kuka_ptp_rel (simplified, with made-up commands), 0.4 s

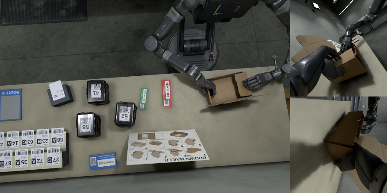R joints 46 43 -50 107 61 -44 -65, 542 -106 27, 75 6 -66, -9 100 -1, 3, tips 17 39 123, 16 57 124, 3 57 123, -12 56 121, -27 56 109. L joints 47 50 -44 96 125 -50 -65, 486 122 93, 14 -60 -79, -18 77 -62, 41, tips 14 -18 124, 21 -73 125, 4 -75 125, -12 -70 121, -27 -72 109. Torso joints 266. Base. Camera 722 -518 1339, -15 1 -99, 7 100 0

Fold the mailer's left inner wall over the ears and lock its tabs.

R: PTP_REL {A1 0.96, A2 -0.77, A3 -0.75, A4 0.61, A5 -3.37, A6 -2.90, A7 1.56}
R: GRIP(0.0)
L: PTP_REL {A1 1.83, A2 -0.41, A3 -1.71, A4 0.53, A5 -2.39, A6 0.37, A7 3.01}
L: GRIP(40.3)
L: SET_thumb({thumb_x -0.2, thumb_y 1.3, thumb_z 0.4})
L: SET_index({index_x 0.0, index_y -1.0, index_z 0.2})
L: SET_middle({middle_x 0.0, middle_y -1.5, middle_z 1.2})
